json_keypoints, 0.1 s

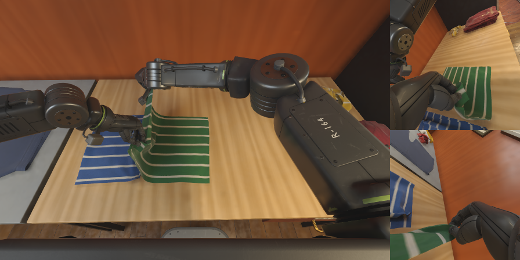R 624 180 990, 39 0 -92, 61 75 26, 0, tips 15 39 101, 18 48 105, 8 47 106, -11 42 102, -23 43 92. L 377 178 987, -20 -1 -98, -68 72 14, 0, tips 20 -44 100, 18 -54 107, 5 -46 105, -11 -42 102, -24 -43 92. Base. Head 0 54. Camera 127 2 1409, 58 0 -81, 0 -100 0
{"right": {"points": [577.2, 180.8, 1100.6, 617.9, 173.0, 987.6, 630.2, 187.9, 992.8], "thumb": [14.6, 38.5, 101.5], "index": [18.5, 48.4, 105.3], "middle": [7.9, 47.2, 105.6], "ring": [-10.9, 41.9, 102.5], "little": [-23.2, 42.8, 92.0]}, "left": {"points": [401.0, 178.6, 1104.8, 369.7, 184.9, 988.7, 383.3, 170.5, 986.0], "thumb": [19.5, -44.4, 100.3], "index": [17.5, -53.7, 106.6], "middle": [5.2, -45.6, 105.2], "ring": [-10.9, -41.8, 101.8], "little": [-23.6, -43.0, 92.0]}, "base": [0.0, 0.0, 0.000], "head": [-0.001, 0.950]}

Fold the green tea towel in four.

{"right": {"points": [577.5, 180.8, 1084.6, 618.2, 173.0, 971.5, 630.8, 188.3, 976.9], "thumb": [18.4, 70.5, 79.3], "index": [15.9, 24.7, 92.9], "middle": [4.6, 34.1, 98.4], "ring": [-10.8, 41.6, 102.3]}, "left": {"points": [400.4, 177.5, 1089.0, 368.9, 184.0, 973.0, 382.5, 169.6, 970.2], "thumb": [18.7, -71.1, 78.4], "index": [15.7, -23.8, 92.5], "middle": [4.5, -34.5, 99.3], "ring": [-11.0, -41.7, 101.9]}, "head": [-0.002, 0.949]}
